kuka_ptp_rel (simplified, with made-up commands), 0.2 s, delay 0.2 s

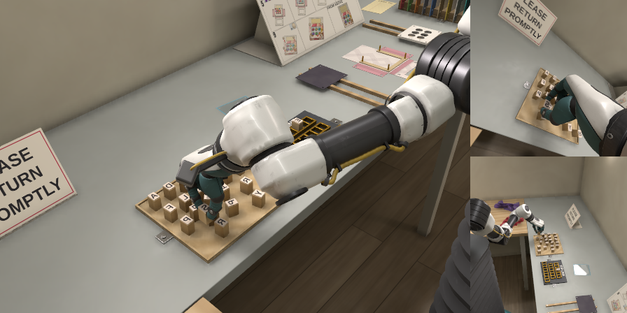R joints 32 -6 53 -42 -77 81, 566 -270 72, 0 0 -100, 32 -95 0, 6, tips 16 31 124, 16 61 125, 7 44 69, -10 40 61, -21 40 55. Torso joints 456. Base. Camera 737 274 604, -31 -74 -60, -91 41 -3

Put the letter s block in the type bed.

PTP_REL {A1 -6.76, A2 5.75, A3 9.93, A4 6.20, A5 -1.51, A6 -3.41}
GRIP(0.0)
SET_middle({middle_x 0.1, middle_y 0.1, middle_z -2.4})
SET_ring({ring_x 0.1, ring_y 0.5, ring_z -1.4})
SET_little({little_x -0.2, little_y 0.7, little_z -1.0})
